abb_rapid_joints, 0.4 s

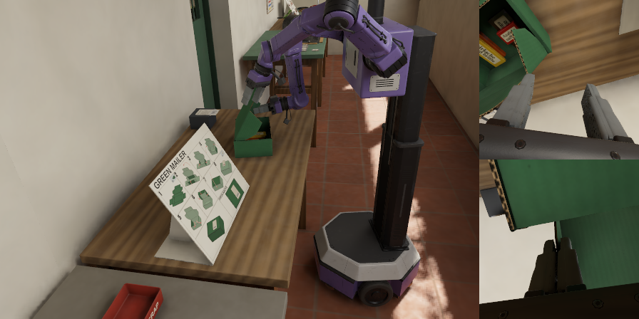R joints 110 -18 8 116 -13 105 -31, 530 -157 127, 98 -3 -17, 3 100 2, 6. L joints 139 27 40 110 -63 -50 40, 546 120 279, 41 -8 -91, 61 76 21, 58. Torso joints 818. Base. Camera 515 1518 781, 6 -88 -48, -100 -2 -8
T_ROB_R: MoveAbsJ [109.9,-17.7,7.6,115.9,-12.6,105.4,-30.8], vmax, fine, tool0;
T_ROB_R: g_MoveTo 6.3;
T_ROB_L: MoveAbsJ [139.2,27.1,39.5,110.4,-62.7,-50.5,40.2], vmax, fine, tool0;
T_ROB_L: g_MoveTo 58.4;
Set_torso [817.9];
Set_base [0.0,0.0,0.0];

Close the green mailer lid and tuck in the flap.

T_ROB_R: MoveAbsJ [109.8,-17.6,7.6,115.8,-12.5,105.2,-30.8], vmax, fine, tool0;
T_ROB_R: g_MoveTo 0.4;
T_ROB_L: MoveAbsJ [131.4,23.4,50.2,94.5,-48.3,-66.0,14.4], vmax, fine, tool0;
T_ROB_L: g_MoveTo 75.4;
Set_base [-0.1,0.0,0.0];
